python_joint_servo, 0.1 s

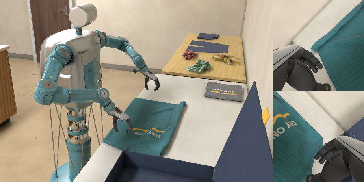R joints 52 73 -74 125 30 -57 67, 432 -303 102, 1 0 -100, 100 1 1, 40, tips 15 19 125, 21 75 125, 4 75 126. L joints 42 72 -61 124 31 -58 63, 436 314 101, 1 0 -100, -100 -1 -1, 41, tips 15 -19 124, 21 -74 125, 4 -75 125. Torso joints 346. Base. Camera 886 -1567 890, -26 88 -39, 96 29 1
right.servo_j([0.913, 1.267, -1.285, 2.183, 0.524, -1.002, 1.173])
right.gripper.move(0.040)
right.move_thumb(0.015, 0.019, 0.125)
right.move_index(0.021, 0.075, 0.125)
right.move_middle(0.004, 0.075, 0.126)
left.servo_j([0.735, 1.256, -1.073, 2.159, 0.544, -1.017, 1.101])
left.gripper.move(0.041)
left.move_thumb(0.015, -0.019, 0.124)
left.move_index(0.021, -0.074, 0.125)
left.move_middle(0.004, -0.075, 0.125)
torso.move(0.346)
base.move(0.000, 0.000, 0.000)

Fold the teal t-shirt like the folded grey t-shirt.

right.servo_j([0.847, 1.251, -1.304, 2.169, 0.416, -0.975, 1.233])
right.move_thumb(0.015, 0.019, 0.124)
right.move_index(0.021, 0.075, 0.126)
left.servo_j([0.644, 1.274, -1.097, 2.189, 0.414, -0.980, 1.191])
left.move_thumb(0.016, -0.018, 0.124)
left.move_middle(0.004, -0.074, 0.125)
